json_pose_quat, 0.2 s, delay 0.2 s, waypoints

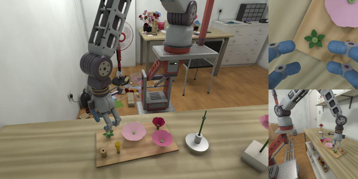R 619 -430 888, 0 0 -100, 81 59 0, 47, tips 18 -34 135, 18 29 131, -18 29 130, -18 -29 130. Base. Camera 1062 -362 1327, -84 9 -54, 12 99 -1
{"arm": {"position": [0.619, -0.430, 0.888], "rotation": [0.000, -0.453, -0.892, -0.002], "gripper": 0.047, "thumb": [0.018, -0.034, 0.135], "index": [0.018, 0.029, 0.131], "middle": [-0.018, 0.029, 0.130], "ring": [-0.018, -0.029, 0.130]}, "base": [0.000, 0.000, 0.000]}

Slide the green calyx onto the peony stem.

{"arm": {"position": [0.619, -0.429, 0.881], "rotation": [0.001, -0.453, -0.891, 0.002], "gripper": 0.045, "thumb": [0.018, -0.030, 0.131], "index": [0.018, 0.030, 0.131], "middle": [-0.018, 0.030, 0.131], "ring": [-0.018, -0.030, 0.131]}}
